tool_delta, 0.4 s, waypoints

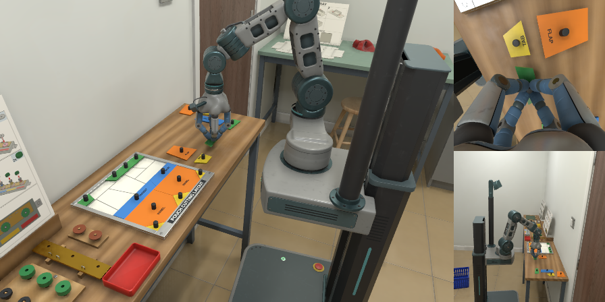R -27 581 1043, 0 100 0, -12 0 99, 6, tips 0 -13 156, 14 0 157, 0 12 157, -12 0 157. Base. Camera 634, 2 53 85, 100 -3 0

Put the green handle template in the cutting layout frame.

R589442490500500500494t500513493i479500487m500478486r521500487 B500500500
